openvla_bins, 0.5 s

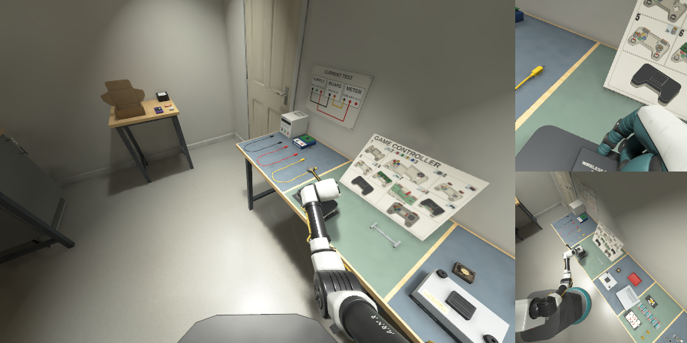R 300 108 824, -15 49 86, 84 -39 37, 23, tips 16 21 124, 15 74 125, 7 45 63, -10 43 56, -22 42 51. Base. Camera 691, 0 -76 -66

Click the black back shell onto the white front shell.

128 132 131 128 128 128 21 128 128 128 128 128 128 128 128 128 128 128 128 128 128 128 128 128 128
